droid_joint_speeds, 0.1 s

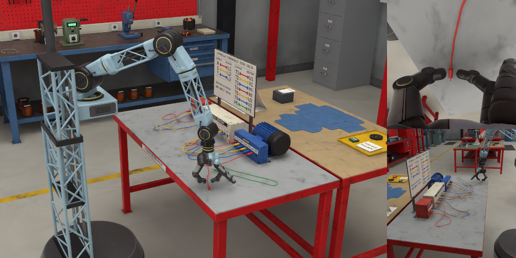R joints 48 60 -2 99 6 20 -32, 493 -508 30, 2 -1 -100, 92 -39 2, 20, tips 0 -23 158, 30 119 162, 0 21 160, -30 123 159. Torso joints 671. Camera -655 -2411 1222, 45 81 -38, 87 -49 0

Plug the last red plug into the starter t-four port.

[0.03, 0.11, 0.03, -0.03, -0.01, -0.11, -0.02, 0.86, 0.000, 0.000, 0.000, 0.000, 0.000, 0.000, 0.000, 0.000, 0.000, 0.000, 0.000, 0.000, 0.000]
